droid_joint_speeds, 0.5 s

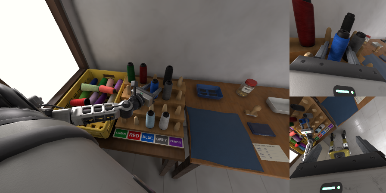R joints 151 14 -121 75 -32 99 -132, 396 -73 571, 0 0 -100, 0 -100 0, 110. L joints 0 47 -35 111 -54 -34 99, 498 246 169, 99 -9 -12, -8 -99 6, 55. Torso joints 472. Base. Head 34 48. Camera 106 44 584, 56 37 -74, 56 -83 0

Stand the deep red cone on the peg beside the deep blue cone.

[0.00, 0.00, 0.00, 0.00, 0.00, 0.00, 0.00, 0.00, -0.31, 0.66, -0.01, 0.56, 0.12, -0.35, -0.37, 0.50, 0.000, 0.000, 0.000, 0.000, 0.00, 0.00]
